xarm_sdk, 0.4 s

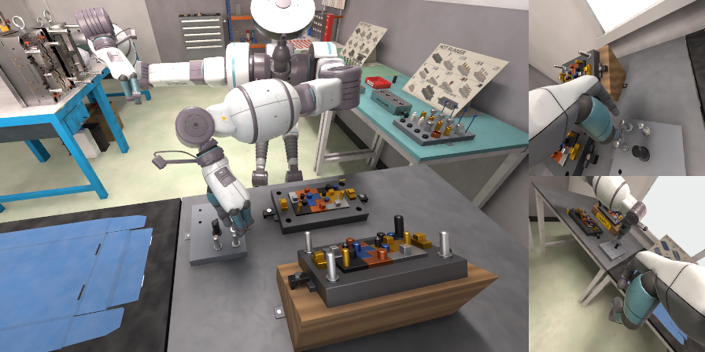R 481 -515 247, 1 0 -100, 82 57 0, 10, tips 24 37 133, 26 80 136, 9 54 93. L 899 -149 100, 3 3 -100, -68 -73 -4, 12, tips 21 -35 153, 23 -81 155, 8 -54 93. Base. Camera 1270 -65 573, -77 -1 -64, 0 100 -1
right.set_servo_cartesian([481.0, -515.4, 247.0, 179.8, 0.4, 124.8])
right.set_gripper_position(70)
right.move_thumb(23.6, 36.8, 133.1)
right.move_index(25.9, 79.8, 135.8)
right.move_middle(8.6, 54.1, 92.9)
left.set_servo_cartesian([899.2, -148.5, 100.0, -177.8, 0.0, -42.8])
left.set_gripper_position(84)
left.move_thumb(20.9, -35.4, 152.6)
left.move_index(23.3, -81.2, 154.5)
left.move_middle(8.3, -54.1, 92.8)
base.move(0.0, 0.0, 0.0)

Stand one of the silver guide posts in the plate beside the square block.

right.set_servo_cartesian([481.1, -515.4, 246.8, 179.8, 0.4, 124.8])
right.move_thumb(23.7, 37.2, 133.1)
right.move_index(25.8, 78.9, 135.7)
right.move_middle(8.6, 54.3, 92.4)
left.set_servo_cartesian([899.6, -147.5, 84.0, -177.8, 0.0, -43.0])
left.set_gripper_position(86)
left.move_thumb(21.1, -35.2, 152.6)
left.move_index(23.2, -80.5, 154.4)
left.move_middle(8.3, -54.2, 93.0)
base.move(0.0, 0.1, 0.0)
